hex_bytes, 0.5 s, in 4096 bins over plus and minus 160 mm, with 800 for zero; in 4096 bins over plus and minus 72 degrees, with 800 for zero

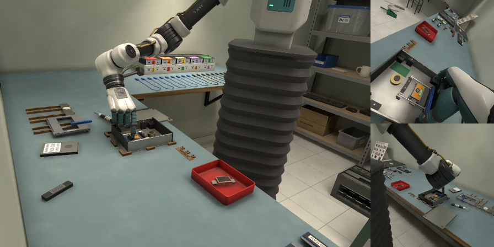R -157 381 793, 2 100 0, 55 -1 -83, 54, tips 15 -1 124, 15 93 126, 6 43 74, -10 41 65, -22 39 59. Base. Camera 1226, 4 40 92, 100 -9 0

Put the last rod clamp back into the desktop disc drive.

8067FC6EA80080080073880182C809800800800800800800800800800800800800800800800
